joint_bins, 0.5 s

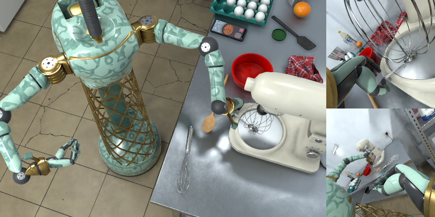R joints 91 75 65 78 -5 -87 -14, 311 -221 1109, -65 76 -5, 74 62 -26, 0, tips 11 34 104, 18 40 105, 3 41 105. L joints 102 42 43 74 82 82 -37, 417 387 960, 4 5 -100, 33 -95 -3, 12, tips 14 -22 91, 14 -56 92, 6 -37 63. Torso joints 789. Camera 866 -111 2273, -41 17 -90, 45 89 -3

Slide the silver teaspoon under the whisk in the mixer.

128 128 128 128 128 128 128 0 128 128 128 128 128 128 128 128 128 128 128 128 128 128 127 128 38 128 128 128 128 128 128 128 128 128 128
